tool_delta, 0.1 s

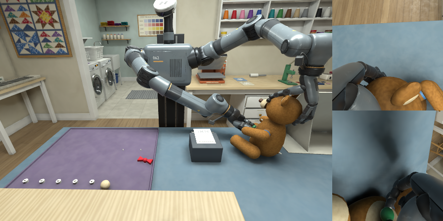R 393 406 621, 60 21 -77, 54 60 59, 5, tips 16 31 105, 25 60 107, 6 45 64, -14 43 56. L 436 251 545, -39 80 45, -53 -60 60, 96, tips 17 15 121, 29 -104 123, 6 -107 123, -17 -97 121. Base. Camera 469, -1 42 91, 100 2 0

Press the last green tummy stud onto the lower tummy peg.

R502499511500500500495t505518493i499482491m500500500r500500500 L499493509498500499493t502450501i497538502m500526501r502507501 B500500500
